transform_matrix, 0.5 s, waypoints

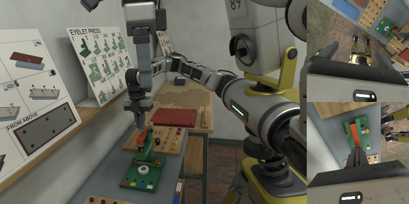R 424 -201 1055, 0 0 -100, -95 31 0, 12. L 376 147 1347, 0 0 -100, 0 -100 0, 110. Base. Camera 369 530 1429, -1 -94 -35, -100 4 -8
right matrix: -0.308 -0.952 -0.003 0.424 -0.952 0.308 -0.001 -0.201 0.002 0.003 -1.000 1.055; gripper: 0.012
left matrix: 1.000 0.001 0.001 0.376 0.001 -1.000 0.000 0.147 0.001 0.000 -1.000 1.347; gripper: 0.110
base: 0.000 0.000 0.000

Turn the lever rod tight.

right matrix: -0.243 -0.970 -0.003 0.424 -0.970 0.243 -0.002 -0.201 0.002 0.002 -1.000 1.055; gripper: 0.029
left matrix: 1.000 0.001 0.001 0.376 0.001 -1.000 -0.001 0.146 0.001 0.001 -1.000 1.347
